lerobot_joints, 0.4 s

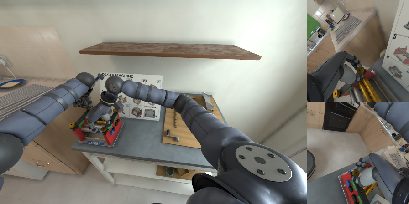R joints 71 29 -61 97 90 -77 -24, 503 -15 143, 0 0 -100, 6 100 0, 19, tips 15 28 124, 24 61 125, 7 62 125, -9 40 63, -21 40 57. L joints 89 -2 -83 47 47 -91 84, 711 24 143, 0 0 -100, -80 -60 -1, 17, tips 15 -29 124, 24 -63 125, 6 -61 124, -9 -40 62, -20 -39 56. Torso joints 682. Base. Head -33 39. Camera 121 -48 545, 65 -43 -63, -55 -84 0
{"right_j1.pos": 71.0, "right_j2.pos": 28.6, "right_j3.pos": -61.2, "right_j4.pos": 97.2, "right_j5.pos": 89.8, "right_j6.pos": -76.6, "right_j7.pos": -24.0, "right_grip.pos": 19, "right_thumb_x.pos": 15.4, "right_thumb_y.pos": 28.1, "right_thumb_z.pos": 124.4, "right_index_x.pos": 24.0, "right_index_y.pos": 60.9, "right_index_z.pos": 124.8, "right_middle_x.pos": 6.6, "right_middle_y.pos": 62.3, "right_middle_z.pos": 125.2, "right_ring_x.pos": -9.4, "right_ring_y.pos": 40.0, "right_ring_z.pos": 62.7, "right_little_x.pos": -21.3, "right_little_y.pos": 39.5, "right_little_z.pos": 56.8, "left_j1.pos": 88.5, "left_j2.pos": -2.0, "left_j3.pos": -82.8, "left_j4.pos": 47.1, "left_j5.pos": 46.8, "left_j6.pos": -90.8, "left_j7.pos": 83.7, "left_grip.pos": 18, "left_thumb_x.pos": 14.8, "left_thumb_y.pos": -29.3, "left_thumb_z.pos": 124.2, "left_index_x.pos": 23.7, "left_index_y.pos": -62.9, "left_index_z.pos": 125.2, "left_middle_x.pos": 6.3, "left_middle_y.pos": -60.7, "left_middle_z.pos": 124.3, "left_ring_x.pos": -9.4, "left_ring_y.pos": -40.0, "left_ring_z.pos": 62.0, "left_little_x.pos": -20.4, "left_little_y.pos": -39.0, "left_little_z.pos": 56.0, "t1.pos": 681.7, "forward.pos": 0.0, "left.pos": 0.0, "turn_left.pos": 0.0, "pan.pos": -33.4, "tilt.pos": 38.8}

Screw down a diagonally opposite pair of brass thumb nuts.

{"right_j1.pos": 71.8, "right_j2.pos": 30.7, "right_j3.pos": -65.5, "right_j4.pos": 112.5, "right_j5.pos": 60.4, "right_j6.pos": -78.3, "right_j7.pos": 32.8, "right_grip.pos": 3, "right_thumb_x.pos": 17.0, "right_thumb_y.pos": 39.5, "right_thumb_z.pos": 121.4, "right_index_x.pos": 23.2, "right_index_y.pos": 56.9, "right_index_z.pos": 123.8, "right_middle_x.pos": 5.7, "right_middle_y.pos": 57.5, "right_middle_z.pos": 123.3, "right_ring_x.pos": -9.4, "right_ring_y.pos": 40.1, "right_ring_z.pos": 58.6, "right_little_x.pos": -20.7, "right_little_y.pos": 39.8, "right_little_z.pos": 53.5, "left_j1.pos": 85.7, "left_j2.pos": 12.3, "left_j3.pos": -78.7, "left_j4.pos": 63.2, "left_j5.pos": 56.0, "left_j6.pos": -70.3, "left_j7.pos": 45.1, "left_grip.pos": 3, "left_thumb_x.pos": 16.0, "left_thumb_y.pos": -40.4, "left_thumb_z.pos": 121.7, "left_index_x.pos": 22.9, "left_index_y.pos": -57.0, "left_index_z.pos": 123.6, "left_middle_x.pos": 5.5, "left_middle_y.pos": -56.2, "left_middle_z.pos": 122.4, "left_ring_x.pos": -10.4, "left_ring_y.pos": -40.0, "left_ring_z.pos": 59.0, "left_little_x.pos": -20.4, "left_little_y.pos": -39.5, "left_little_z.pos": 53.1, "t1.pos": 681.3, "forward.pos": 0.0, "left.pos": 0.0, "turn_left.pos": 0.0, "pan.pos": -33.2, "tilt.pos": 38.8}
